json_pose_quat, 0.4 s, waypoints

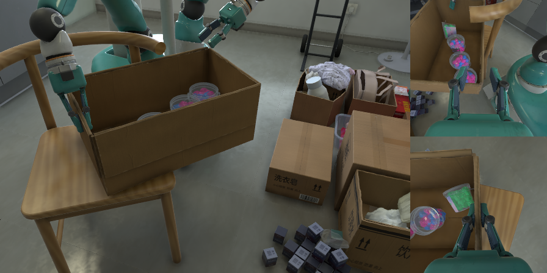R 276 -677 551, 43 -25 -87, -51 -86 -1, 8. L 357 -209 610, -41 -74 -52, -87 49 0, 48. Camera 820 -1068 1010, -37 68 -63, 88 48 0
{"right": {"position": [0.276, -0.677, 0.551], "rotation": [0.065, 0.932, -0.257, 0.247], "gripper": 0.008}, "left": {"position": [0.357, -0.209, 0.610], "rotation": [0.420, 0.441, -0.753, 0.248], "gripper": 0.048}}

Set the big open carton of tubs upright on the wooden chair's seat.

{"right": {"position": [0.275, -0.677, 0.549], "rotation": [0.063, 0.932, -0.262, 0.243], "gripper": 0.000}, "left": {"position": [0.407, -0.182, 0.578], "rotation": [0.478, 0.449, -0.689, 0.310]}}
